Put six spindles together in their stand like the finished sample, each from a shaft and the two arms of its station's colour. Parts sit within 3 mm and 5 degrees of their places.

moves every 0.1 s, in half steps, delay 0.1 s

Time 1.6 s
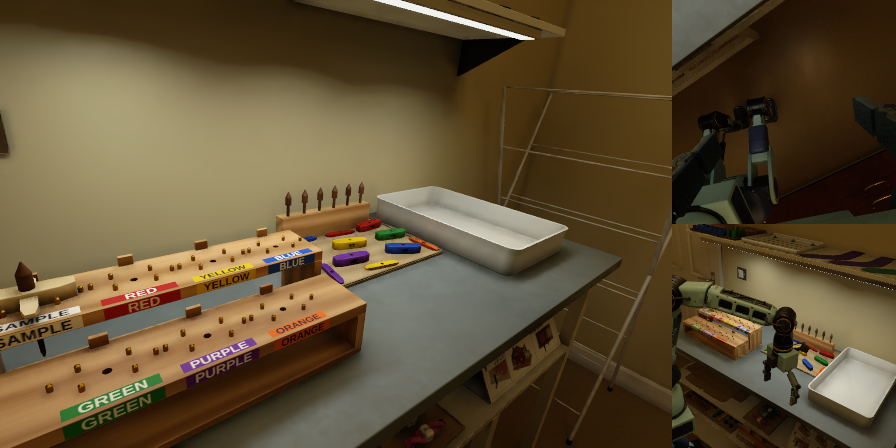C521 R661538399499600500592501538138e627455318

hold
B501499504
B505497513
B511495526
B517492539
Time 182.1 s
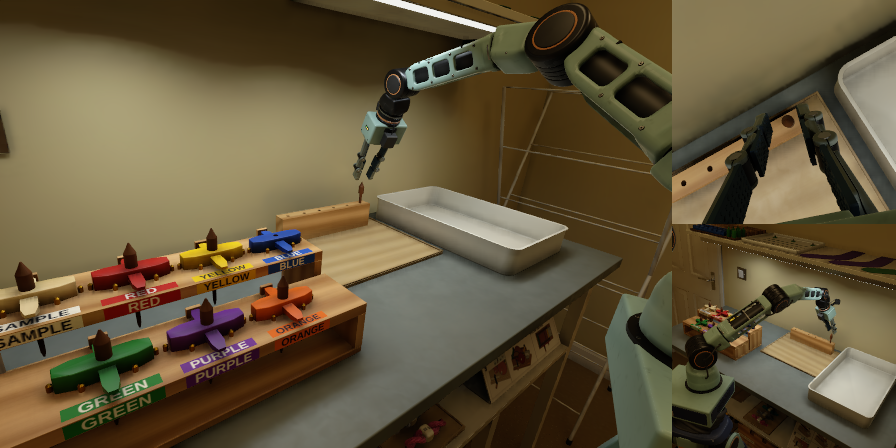C521 R522560514479587545592501540032e585481411

R501548502e503518510
R498542501e504518509
R500524500
R499508498
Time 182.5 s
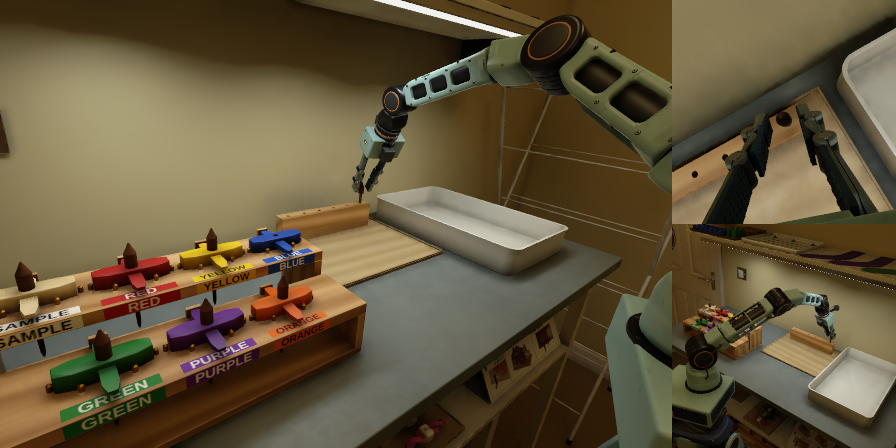C521 R522570514480587545592501540032e586485413

hold
R500500500500500500468
hold
hold
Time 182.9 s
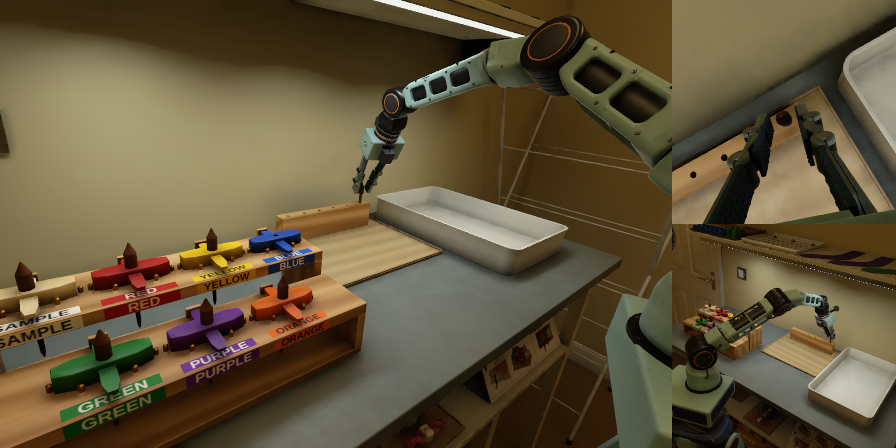C521 R522570514480587545592501540024e586485413

hold
hold
hold
hold
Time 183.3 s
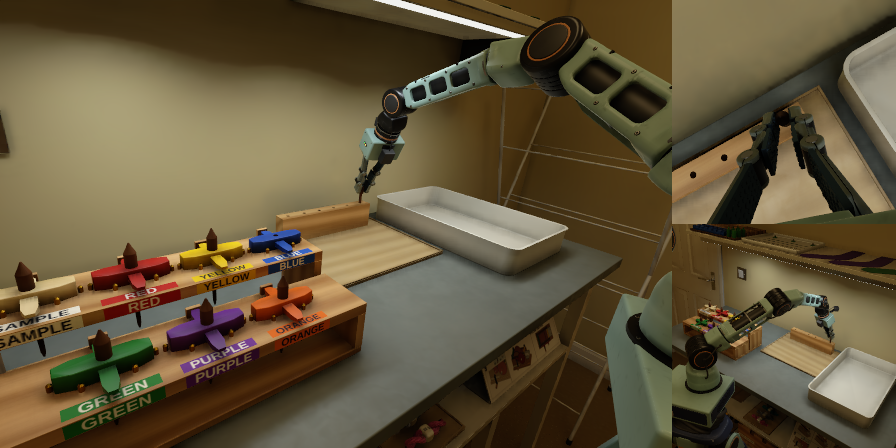C521 R522570514480587545592501540014e586485413

hold
R500472500
R500444500
R502422499
R500422497
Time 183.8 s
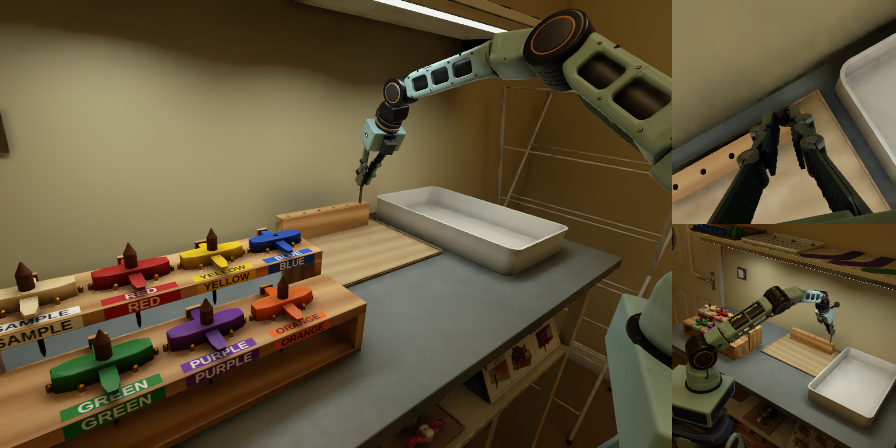C521 R522562514479587545592501540014e586483412

R499440488
R495460476
R491474443
R486474412
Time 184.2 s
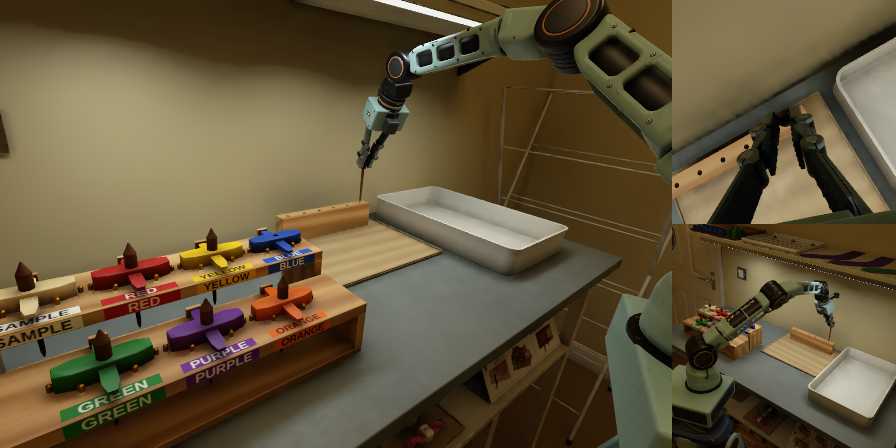C521 R522550510479587545592501540014e587477408

R482472387e514416433
R476474379e510424429
R471476375e502432424
R470476376e497442424
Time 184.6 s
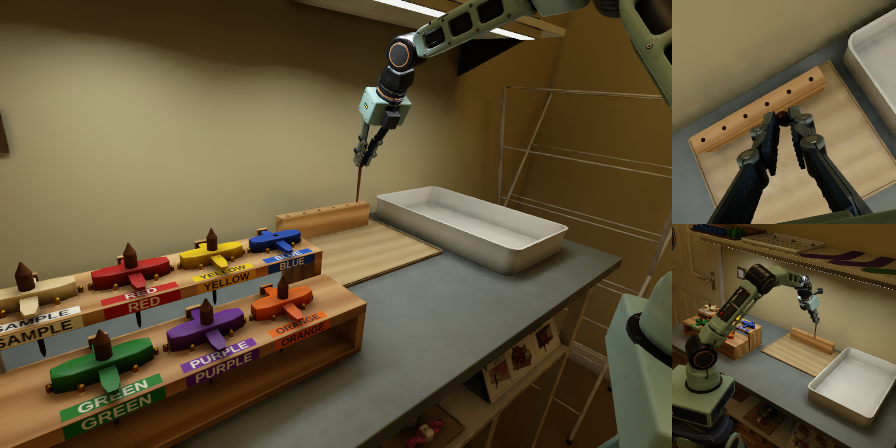C521 R517545485479587546592501540014e589459394

R468476377e495448425
R465476380e494456430
R459474379e492464431
R456474381e491472437
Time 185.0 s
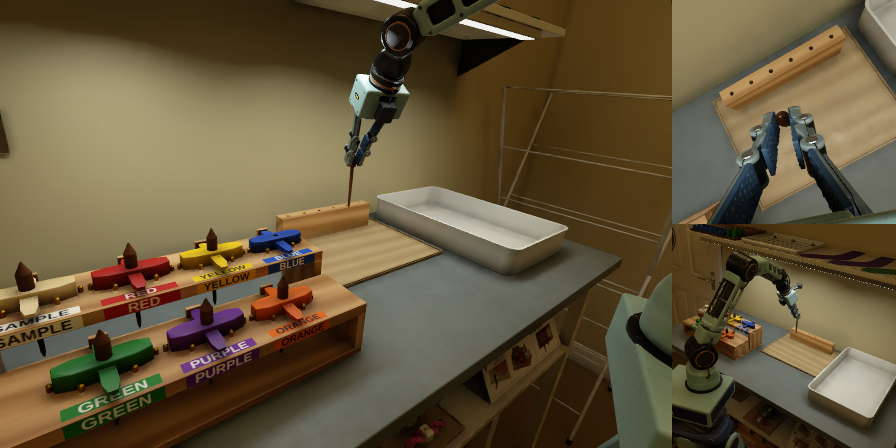C521 R510539458480587545592501540014e589447377

R452474386
R450474386
R444474385
R443474391
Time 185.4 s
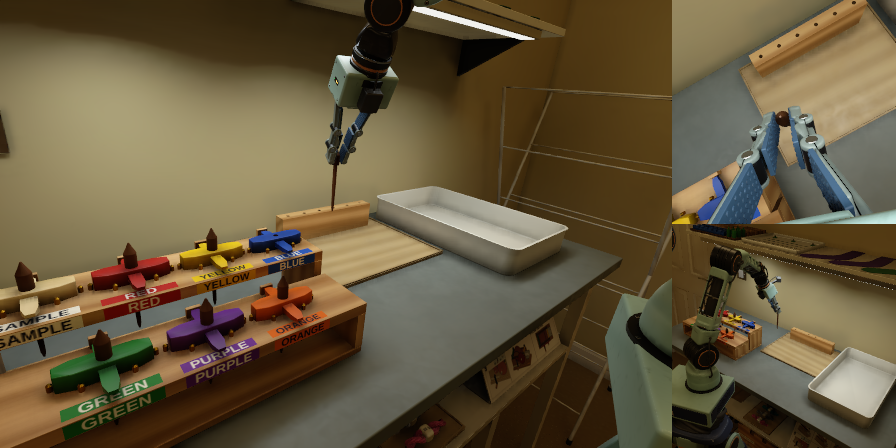C521 R500533433480587545592500540014e587441363

R437476390
R435478396
R434482405
R441492419e468510503
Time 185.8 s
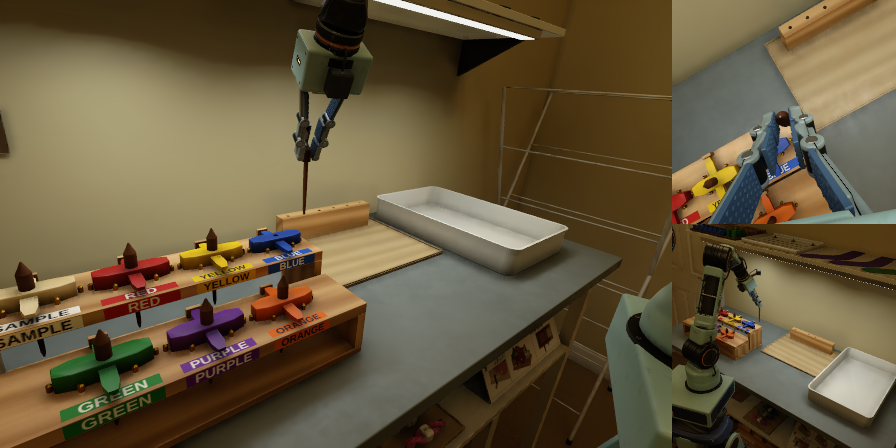C521 R486528409480587545592500540014e582440356

R456502443
R471510464
R485508483
hold
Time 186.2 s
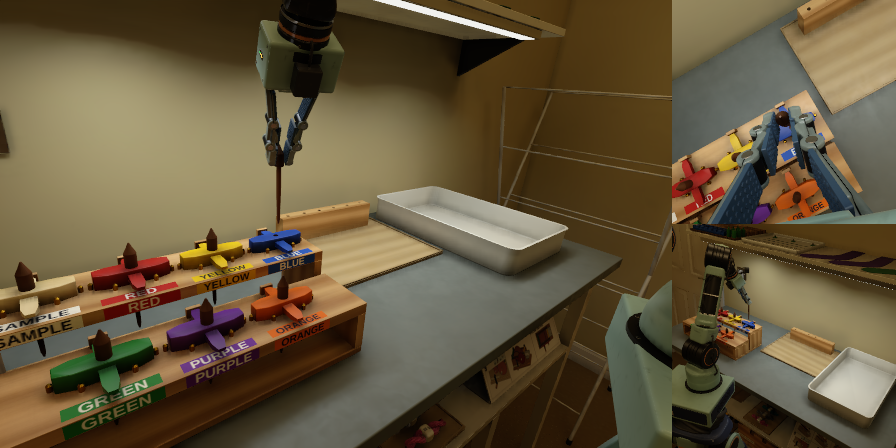C521 R478528398480587545592500540014e576442357

hold
hold
R500516500
R500532500501500502500
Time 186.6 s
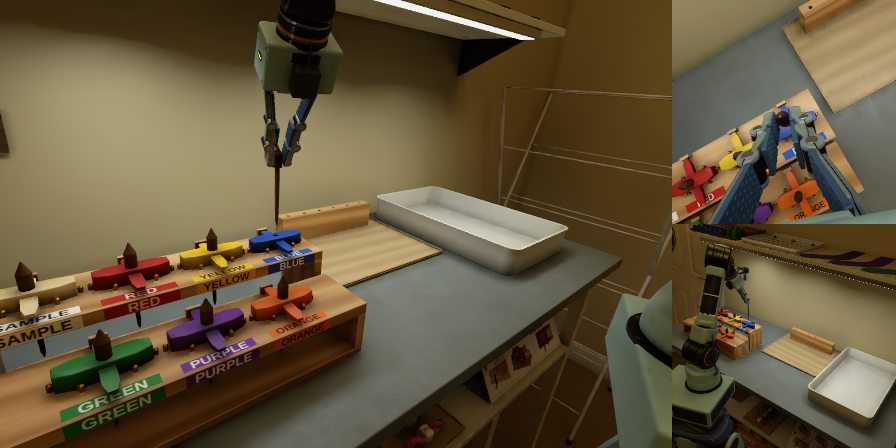C521 R478529398480587545592500540014e576442357

R498538501
R500536500
R500538500
R500544500
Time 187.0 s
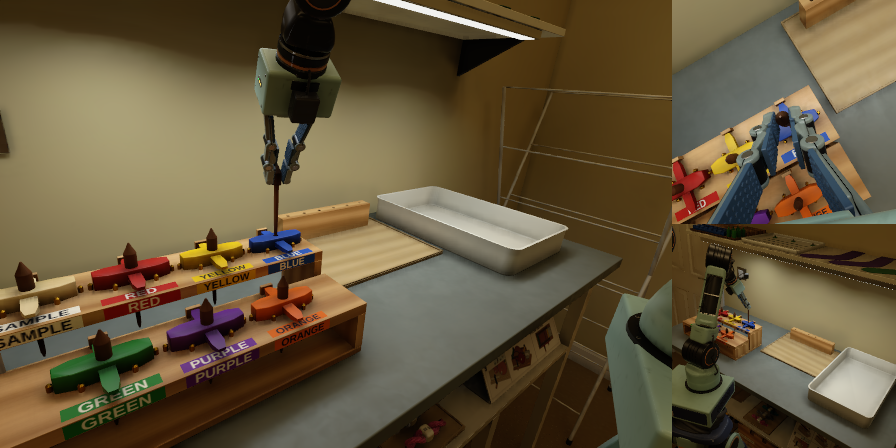C521 R478537398480587545592501540014e574443358

R500554500
R500566497
R500566500
R500562500
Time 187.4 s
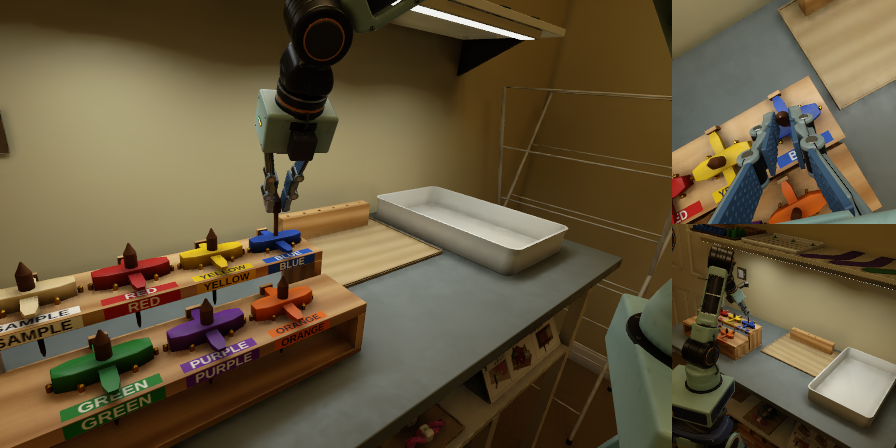C521 R478550398480587545592500540014e570445360

R500546500e483514515
R500528497
R502512499
hold
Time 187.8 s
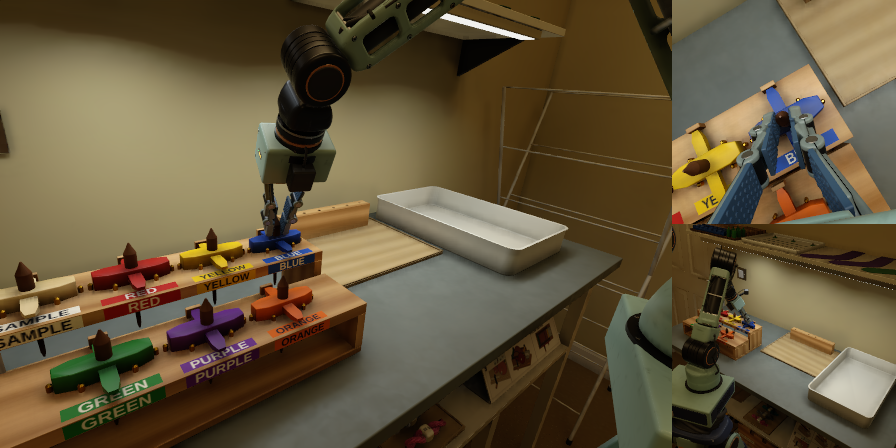C521 R478559398480587545592501540014e566448362

R500500500
hold
R500500500500500500514
hold
hold
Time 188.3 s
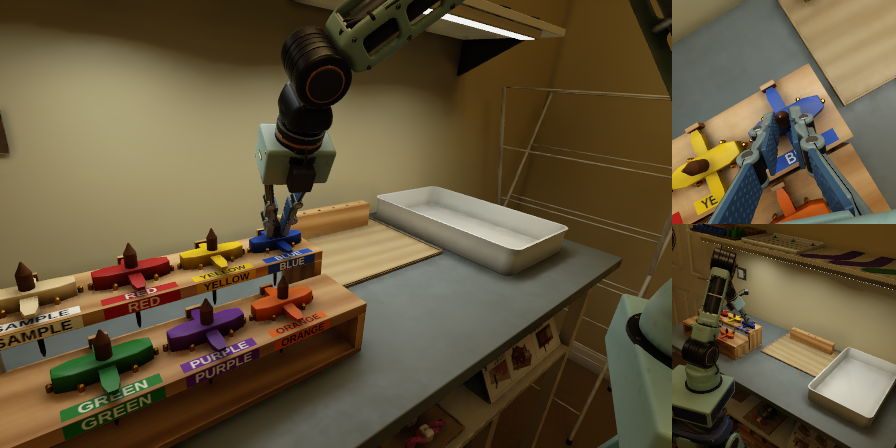C521 R478559398480587545592501540014e565448362

hold
R500496500
R500478500
R500458500500500500540
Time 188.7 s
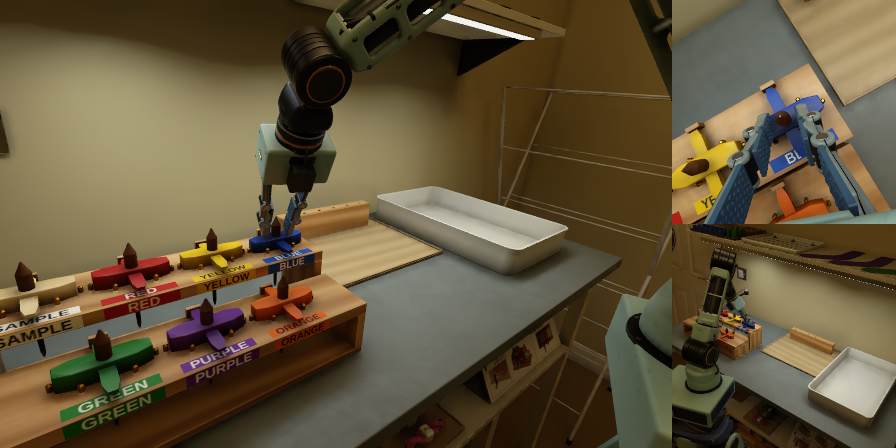C521 R478558398480587545592501540028e566448362

R503442498500500500540
R507436493500500500539
R518436477
R529444464
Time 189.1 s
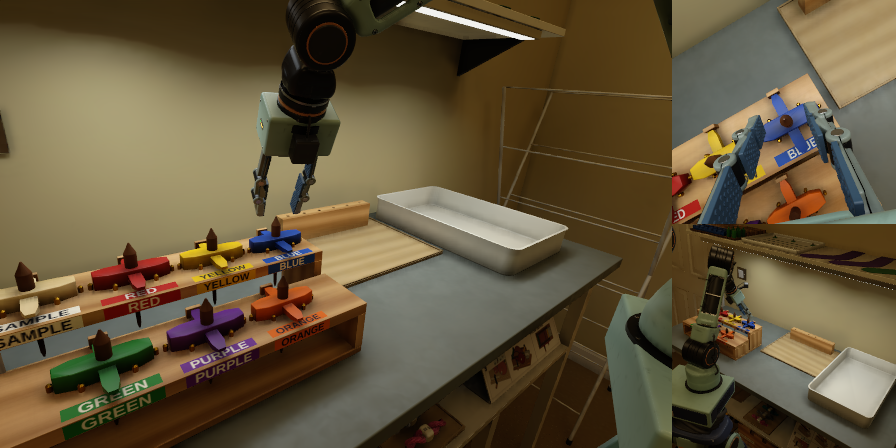C521 R478547397479587545591501540055e571445359

R527466466
R518488477
R510500490
hold
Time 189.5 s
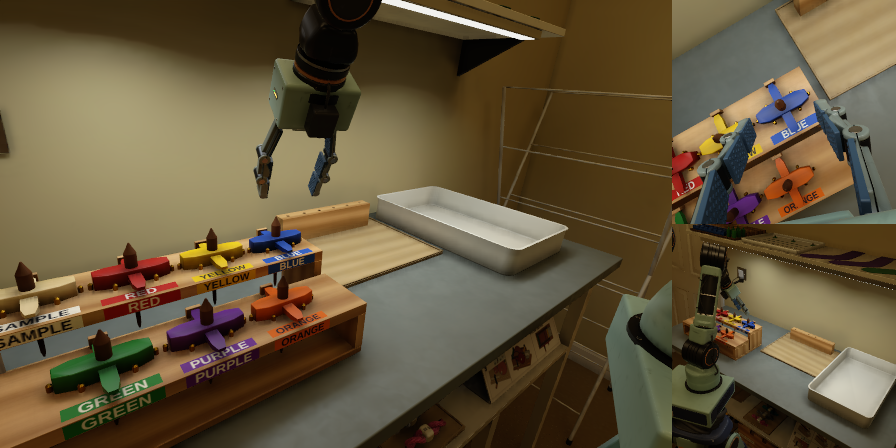C521 R484539390479587545591501541070e578440352

hold
R498500501
hold
hold
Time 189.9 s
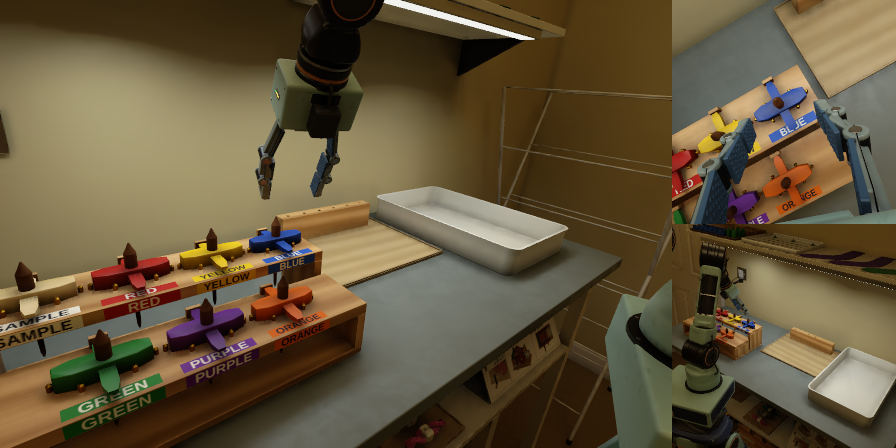C521 R484539390479587545591501540070e578440352

hold
hold
hold
hold
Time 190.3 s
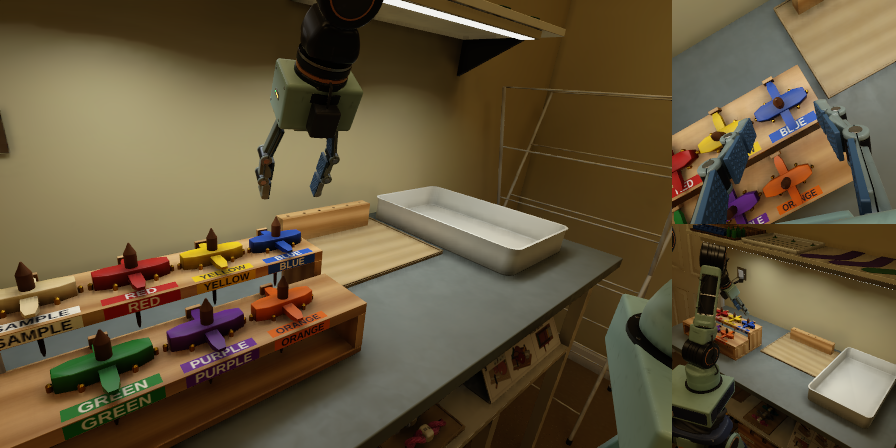C521 R484539390479587545591501540070e578440352

hold
hold
hold
hold
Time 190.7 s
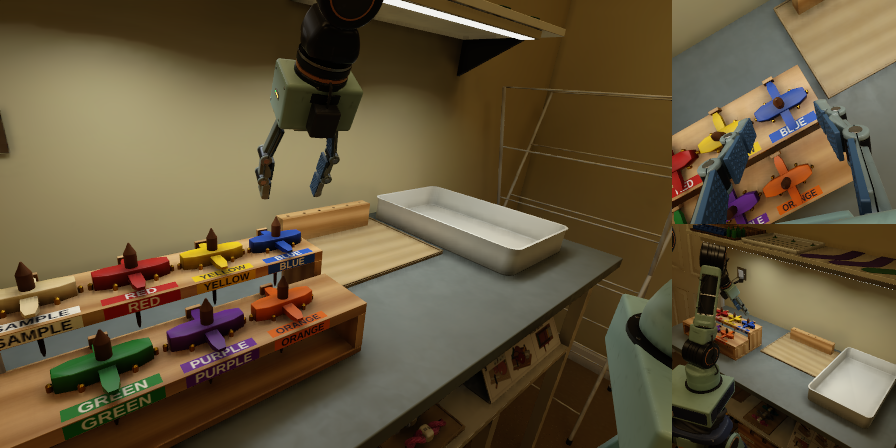C521 R484539390479587545591501540070e578440352

done
